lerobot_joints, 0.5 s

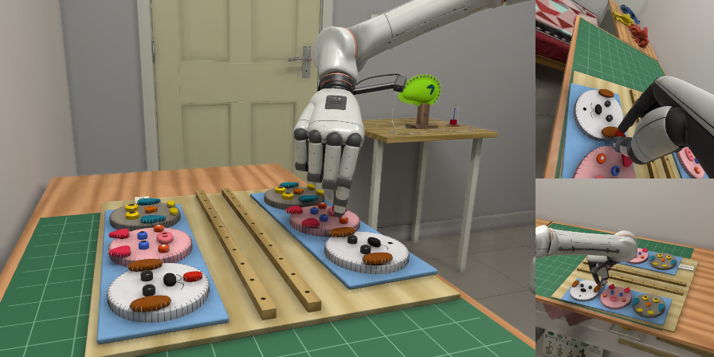R joints 34 19 96 17 89 -137, 569 -158 82, 6 7 -100, 48 87 9, 0, tips 21 51 177, 23 82 178, 9 64 92, -14 60 81, -31 59 74. Torso joints 270. Base. Camera 909 497 321, -30 -92 -26, -95 31 1
{"j1.pos": 33.9, "j2.pos": 18.6, "j3.pos": 95.5, "j4.pos": 17.5, "j5.pos": 89.1, "j6.pos": -137.0, "grip.pos": 0, "thumb_x.pos": 21.2, "thumb_y.pos": 51.5, "thumb_z.pos": 176.8, "index_x.pos": 22.7, "index_y.pos": 82.2, "index_z.pos": 177.8, "middle_x.pos": 9.2, "middle_y.pos": 63.7, "middle_z.pos": 91.7, "ring_x.pos": -14.1, "ring_y.pos": 60.0, "ring_z.pos": 81.4, "little_x.pos": -30.6, "little_y.pos": 58.6, "little_z.pos": 73.8, "t1.pos": 270.2, "forward.pos": 0.0, "left.pos": 0.0, "turn_left.pos": 0.0}

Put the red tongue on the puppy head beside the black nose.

{"j1.pos": 29.2, "j2.pos": 18.6, "j3.pos": 96.0, "j4.pos": 6.0, "j5.pos": 103.4, "j6.pos": -154.4, "grip.pos": 0, "thumb_x.pos": 21.5, "thumb_y.pos": 57.9, "thumb_z.pos": 174.6, "index_x.pos": 23.4, "index_y.pos": 76.5, "index_z.pos": 176.1, "middle_x.pos": 9.1, "middle_y.pos": 63.7, "middle_z.pos": 91.6, "ring_x.pos": -14.5, "ring_y.pos": 59.6, "ring_z.pos": 81.6, "little_x.pos": -29.9, "little_y.pos": 58.2, "little_z.pos": 74.5, "t1.pos": 270.2, "forward.pos": 0.0, "left.pos": 0.0, "turn_left.pos": 0.0}
